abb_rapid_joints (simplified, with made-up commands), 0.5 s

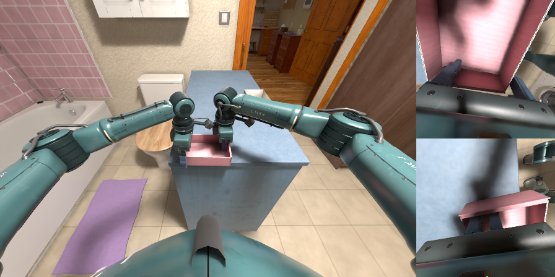R joints 81 16 -86 74 -100 92 -31, 525 -66 874, 0 -5 -100, -100 2 0, 14. L joints 74 23 -76 88 76 -100 -29, 477 83 876, -5 3 -100, -100 2 5, 96. Torso joints 354. Base. Head 0 42. Camera 111 -1 1289, 75 0 -67, 0 -100 0
T_ROB_R: MoveAbsJ [81.5,16.4,-85.6,74.3,-99.7,92.4,-31.5], v10, fine, tool0;
T_ROB_R: g_MoveTo 14.2;
T_ROB_L: MoveAbsJ [73.7,22.9,-75.7,87.9,76.4,-100.0,-28.9], v10, fine, tool0;
T_ROB_L: g_MoveTo 95.8;
Set_torso [354.1];
Set_base [0.0,0.0,0.0];
Set_head [0.0,42.0];

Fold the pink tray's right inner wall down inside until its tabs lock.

T_ROB_R: MoveAbsJ [84.0,17.6,-82.2,75.7,-96.3,93.6,-31.6], v80, fine, tool0;
T_ROB_L: MoveAbsJ [73.5,21.6,-76.2,85.7,77.0,-100.8,-28.9], v20, fine, tool0;
T_ROB_L: g_MoveTo 96.1;
Set_base [0.0,0.2,0.0];
